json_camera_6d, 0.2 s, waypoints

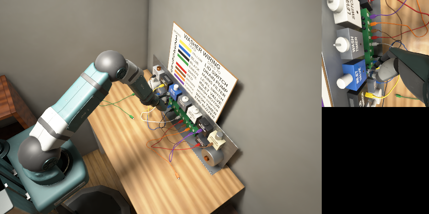R 37 -51 1226, 36 -51 78, 11 86 50, 1, tips 17 35 124, 17 55 125, 6 45 63. Base. Camera 1134, 7 -59 -80
{"arm": {"position": [0.037, -0.051, 1.226], "rotation": [0.928, 0.091, -0.362, 0.113, 0.857, 0.504], "gripper": 0.001, "thumb": [0.017, 0.035, 0.124], "index": [0.017, 0.055, 0.125], "middle": [0.006, 0.045, 0.063]}, "base": [0.000, 0.000, 0.000]}

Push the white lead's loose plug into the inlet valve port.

{"arm": {"position": [0.040, -0.053, 1.228], "rotation": [0.929, 0.108, -0.353, 0.088, 0.865, 0.495], "gripper": 0.000, "thumb": [0.019, 0.059, 0.114], "index": [0.020, 0.032, 0.114], "middle": [0.006, 0.045, 0.063]}, "base": [0.000, 0.000, -0.001]}
